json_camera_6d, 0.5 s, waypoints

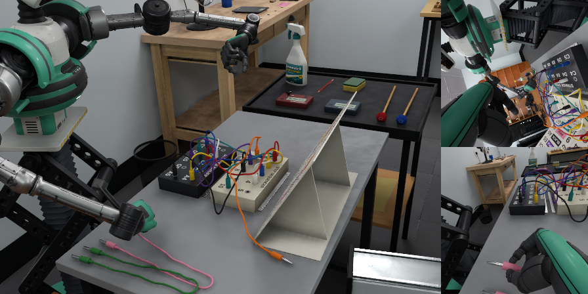R -244 195 1180, -51 49 71, 58 -41 70, 2, tips 13 35 124, 16 58 126, 7 45 63, -10 43 56, -22 42 51. L 58 -248 1505, 27 77 -58, 96 -17 21, 8, tips 15 -30 124, 15 -63 125, 6 -43 74, -10 -40 66, -22 -39 59. Base. Camera 1550, -7 -89 -46
{"right": {"position": [-0.244, 0.195, 1.180], "rotation": [-0.632, -0.772, 0.073, 0.582, -0.410, 0.703], "gripper": 0.002, "thumb": [0.013, 0.035, 0.124], "index": [0.016, 0.058, 0.126], "middle": [0.007, 0.045, 0.063], "ring": [-0.010, 0.043, 0.056], "little": [-0.022, 0.042, 0.051]}, "left": {"position": [0.058, -0.248, 1.505], "rotation": [-0.064, 0.617, 0.785, 0.962, -0.171, 0.214], "gripper": 0.008, "thumb": [0.015, -0.030, 0.124], "index": [0.015, -0.063, 0.125], "middle": [0.006, -0.043, 0.074], "ring": [-0.010, -0.040, 0.066], "little": [-0.022, -0.039, 0.059]}, "base": [0.000, 0.000, 0.000]}

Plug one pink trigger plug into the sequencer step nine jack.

{"right": {"position": [-0.210, 0.112, 1.158], "rotation": [-0.804, -0.530, 0.271, 0.530, -0.431, 0.730], "gripper": 0.000, "thumb": [0.016, 0.049, 0.120], "index": [0.018, 0.045, 0.121], "middle": [0.007, 0.044, 0.063], "ring": [-0.010, 0.043, 0.056], "little": [-0.021, 0.042, 0.051]}, "left": {"position": [0.058, -0.248, 1.506], "rotation": [-0.065, 0.617, 0.785, 0.962, -0.171, 0.214], "gripper": 0.009, "thumb": [0.015, -0.029, 0.125], "index": [0.015, -0.063, 0.126], "middle": [0.006, -0.043, 0.074], "ring": [-0.010, -0.040, 0.065], "little": [-0.021, -0.040, 0.059]}, "base": [0.000, 0.000, 0.000]}
